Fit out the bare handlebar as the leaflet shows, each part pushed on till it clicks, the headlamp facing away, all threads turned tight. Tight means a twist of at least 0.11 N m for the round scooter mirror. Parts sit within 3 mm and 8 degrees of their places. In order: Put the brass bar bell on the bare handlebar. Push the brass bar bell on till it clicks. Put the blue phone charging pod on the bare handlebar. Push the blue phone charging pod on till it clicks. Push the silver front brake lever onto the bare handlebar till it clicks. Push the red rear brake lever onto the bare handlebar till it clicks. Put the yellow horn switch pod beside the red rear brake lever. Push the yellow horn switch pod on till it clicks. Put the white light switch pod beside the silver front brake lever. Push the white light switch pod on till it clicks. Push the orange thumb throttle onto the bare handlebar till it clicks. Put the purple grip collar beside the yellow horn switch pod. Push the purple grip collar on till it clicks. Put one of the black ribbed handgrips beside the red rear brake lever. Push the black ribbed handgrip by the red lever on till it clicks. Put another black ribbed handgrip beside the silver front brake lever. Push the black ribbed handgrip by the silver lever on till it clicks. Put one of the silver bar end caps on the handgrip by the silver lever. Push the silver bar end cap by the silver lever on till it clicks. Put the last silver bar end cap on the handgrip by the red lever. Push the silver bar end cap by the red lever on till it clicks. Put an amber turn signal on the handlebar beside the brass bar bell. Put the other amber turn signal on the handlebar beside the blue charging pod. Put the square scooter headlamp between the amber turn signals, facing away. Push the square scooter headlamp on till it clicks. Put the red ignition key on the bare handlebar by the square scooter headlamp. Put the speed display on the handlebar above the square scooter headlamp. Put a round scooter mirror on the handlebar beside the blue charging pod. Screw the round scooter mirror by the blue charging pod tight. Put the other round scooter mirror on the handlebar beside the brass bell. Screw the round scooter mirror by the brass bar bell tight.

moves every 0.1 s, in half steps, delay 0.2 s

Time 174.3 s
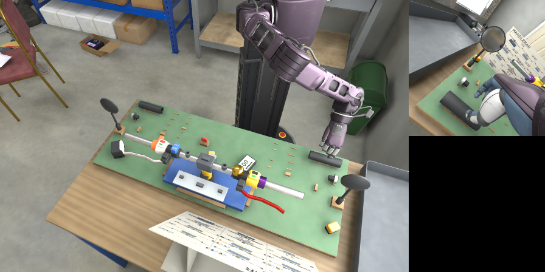C553 R601695374499600500461500408017t513519604i513560605m505537562r491534555l482533550e553615397

R499500502
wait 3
Rt499498501i500502501m500500501
Rt499493502i501509502m500501510
Rt499483502i502518502m499510528
Rt500476500i505523499m499535540
Rt501478497i505519497m500547531
Ri505511497m501539515
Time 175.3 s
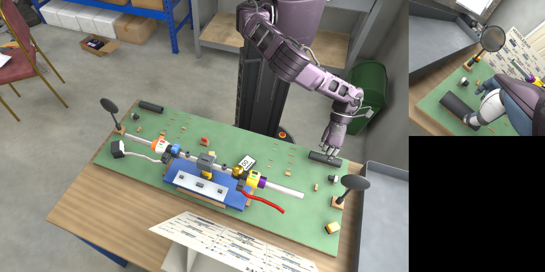C553 R600695374499600500461500408038t512507606i514575608m504540582r491534555l482533550e553615397

Rm502525502
Rm501511500
hold
hold
hold
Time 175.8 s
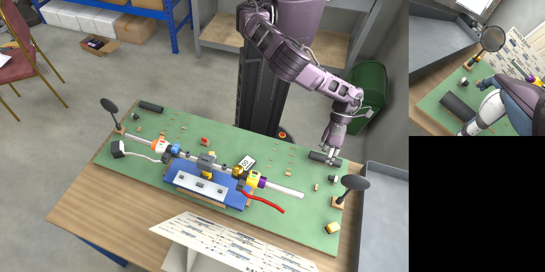C553 R600695374499600500461500408081t513489603i520588605m505590605r491534555l482533550e553615397

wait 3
R502504501t499515502i500490501m500490500
R502510501t499517502i500488501m500488500e493518497
R501514503t500515501i500489500m500489500
R499514502t500510500i500492499m500488500
R500512500t500503500i500500499m500497500
R501512503t501521497i499490499m500488498r500500498l500500499
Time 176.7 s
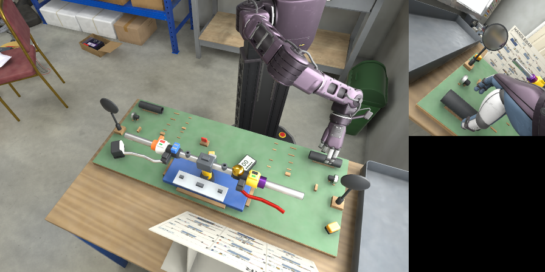C553 R601697374499600500461500408058t513506605i520575606m505578605r491534555l482533550e552618396

R501512503500498500500t500504499i500498500m500498499r500499500l500500501
R501510503t501521496i499487499m500488498r500500499l500500499
R501510503t500491501i501500501m500500501r500500501l500500501
R501510503i501501500m500501501e496518498
R501512503
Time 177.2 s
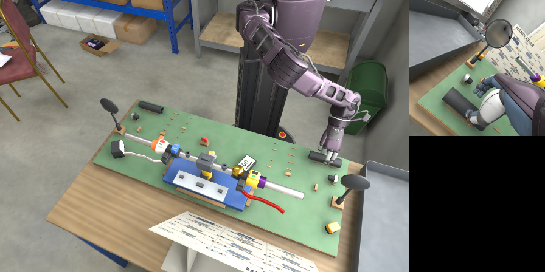C553 R600701374499600500461500408029t513523603i519564605m505564604r492534555l482533549e553621396

R501512503i500502500
R501512503
R501512503
R501512503
R501512503
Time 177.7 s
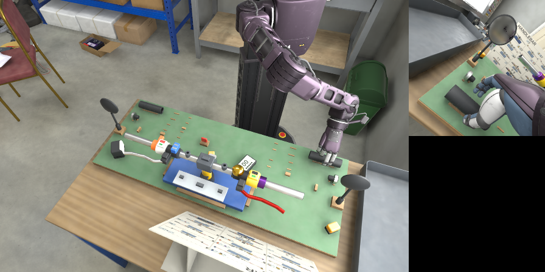C553 R601704375499600500462500408046t513510605i520569605m505568605r492534555l482533550e552624396

R501512503
R501512503
Re494512499
hold
hold
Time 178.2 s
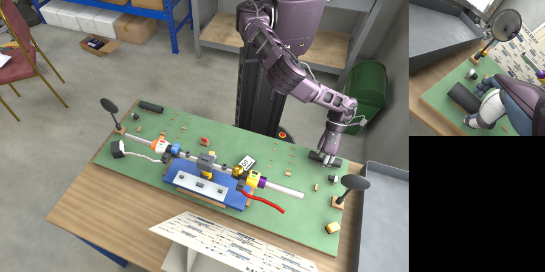C553 R601707375499600500461500408046t513510605i520569605m505568605r492534555l482533550e553626396

hold
R501502503t500506500i500495500m500495500
R501504503498500499500
Ri500495500m500495500
Rt500505500i500495500m500495500
Rt500504500i500494500m500495500
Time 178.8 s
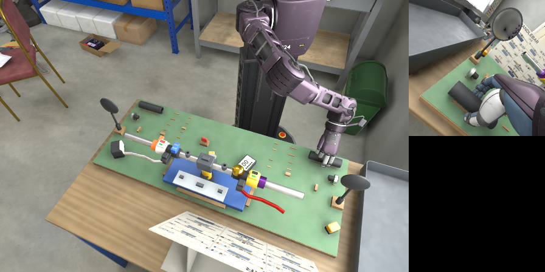C553 R601708375500600500462499408036t513515605i520564606m505564605r492534555l482533550e552628396

Rt500505500i500494500m500495500
Rt500502500i500494500m500495500
Rt500506499i500497499m500498499
Rt501518495i499492498m500493497r500500498l500500498
R500496500t502529490i498488496m499489495
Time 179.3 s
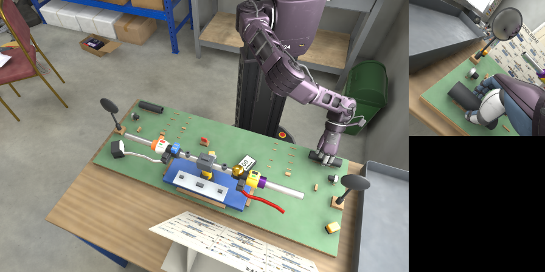C553 R601708375500600499462499408029t513517605i520559606m505559606r492534555l482533550e552628396

R499482497t503530489i498486496m499487495r500500497l501500498e503478499
R496466494t503530489i498484495m499485495l501501498
R490458480t503529489r500500498e496450500
R478456458r500500498l500500498e485448499
R464456432r500500498l500500498e466456497
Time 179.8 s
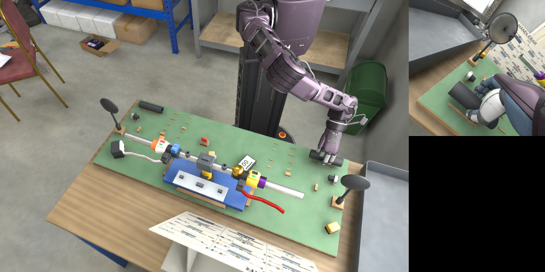C553 R600703374500600499462499408026t513520604i520559605m505559605r492534552l482534547e552624396

R452460413e456476495
R443468405m500485494r500500498l500500498e456486495
R440474403e458494496
R446472404e458510496
R454468405500502500500r500501498l500501499e469520496
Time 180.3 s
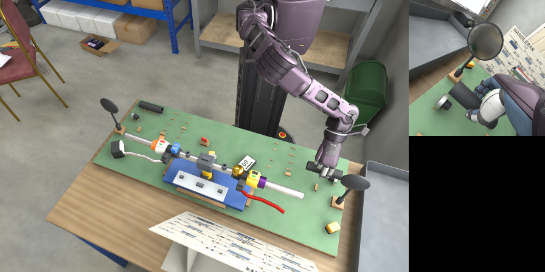C553 R589694354500600500462500408026t513520604i520559605m505559605r492534550l482534545e544616395

R468460405
R478452406
R489448415
R492448428
R492460452
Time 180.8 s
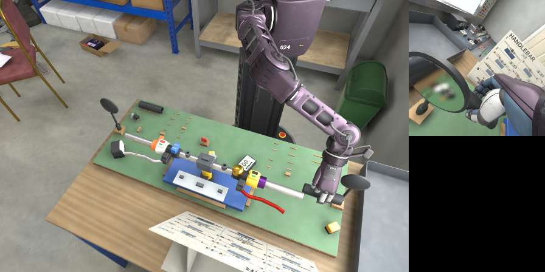C553 R580685329500600501461501408026t513520604i520559605m505559605r492535548l482535544e540619394

R489474477
R490488493
hold
hold
R502498501
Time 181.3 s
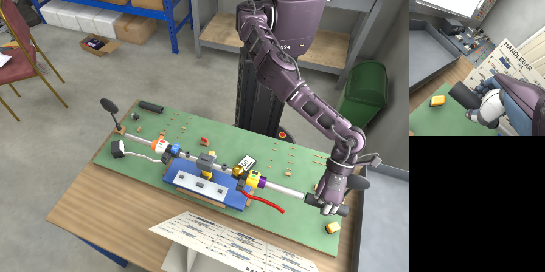C553 R577678320500600500461500408026t513520604i520559605m505559605r492535548l482535544e544620395

hold
hold
R503498504
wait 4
R502498505
hold
hold
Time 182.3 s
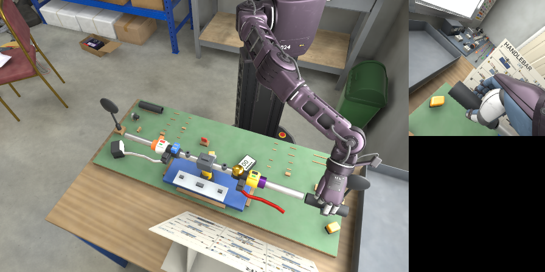C553 R577678320500600500461500408026t513520604i520559605m505559605r492535548l482535544e544620395

hold
R498498504
R496500505501500503500
R493500506
R495500506
R495498506
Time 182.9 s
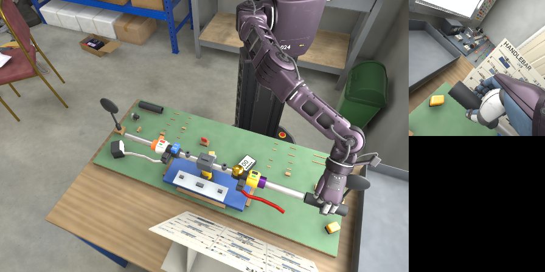C553 R576678321499600500461500408026t513520604i520559605m505559605r492535548l482535544e543620395

R493496506
R493496506
R493498506
hold
hold
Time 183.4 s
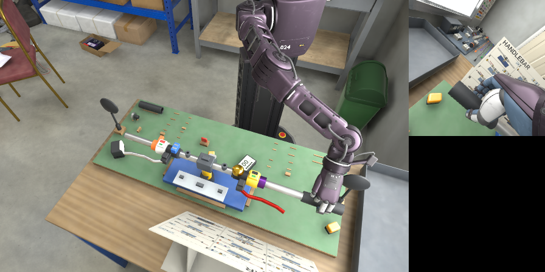C553 R575678321499600500461500408026t513520604i520559605m505559605r492535548l482535544e541619394

R501498503
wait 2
R480498510
R457498522e446476501
R434498531e425468504
R427498536e418470510
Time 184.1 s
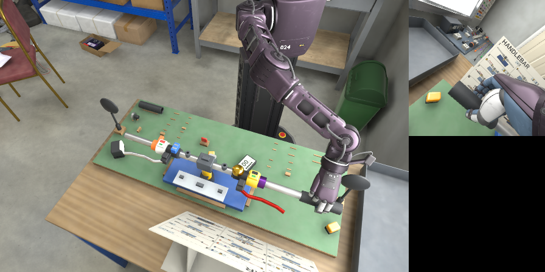C553 R572678323499600500461500408026t513520604i520559605m505559605r492535548l482535544e535617394

R426498536e415476515
R433498535e426482516
R448498526e445488514
R465498519
R482498509
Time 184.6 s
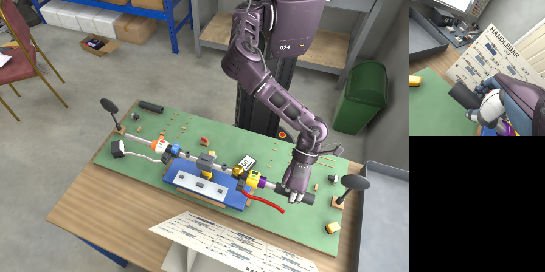C553 R555678330499600500461500408026t513520604i520559605m505559605r492535548l482535544e519611397

hold
R501498503
hold
hold
Rt501515496i499492498m500492497
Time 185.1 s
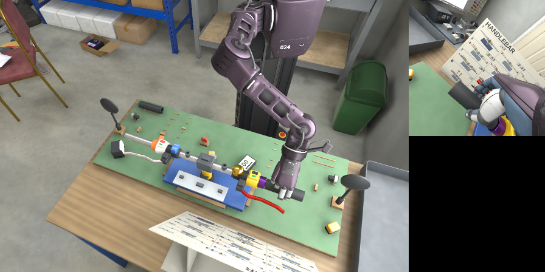C553 R550678332499600500461500408026t513520604i520559605m505559605r492535548l482535544e514610398

Rt499500500i500499500m500499500
Rt500498500i500502500m500502500
Rt500497500i500504500m500504500
Rt500491500i500510500m500510500r500500502l500500501
Rr500498503l501498502
Rt500495500i500504500m500505500r500499505l501498505
Rr500500503
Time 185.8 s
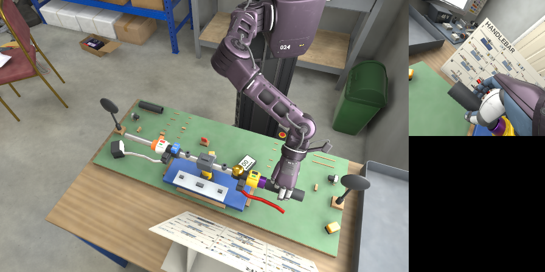C553 R550678332499600500461500408036t513515605i520563606m506563606r492535548l482535544e514610398

R504500502t500501500m500499500r500500502
R506500501r500500502l500500502
R515498496
R528498491r500500502
R545498484
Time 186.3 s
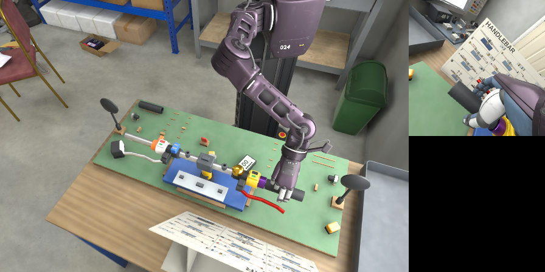C553 R551678332499600500461500408045t513510605i520568606m506568606r492533553l482532549e515611398

R559498477
R566498474
R564500477
R551492491498500499500
R536478513e519484502
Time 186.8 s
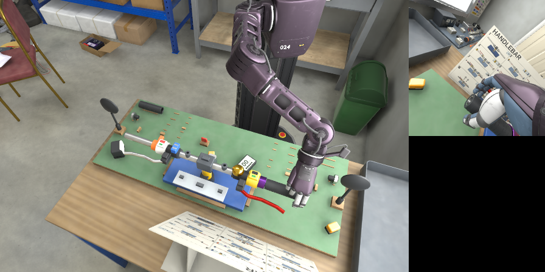C553 R563678326499600501461500408045t513511605i520568606m506568606r492533555l482533550e529615395

R520474527e497470507
R509482533498500499500
R501494527
R492500516
R486500511
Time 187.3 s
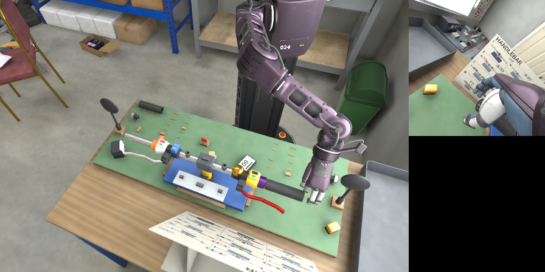C553 R570674329500600500461500408045t513511605i520568606m506568606r492533555l482533550e530611395

R479498512
R473498516
R468498516
R466500515
R468500511m495497499
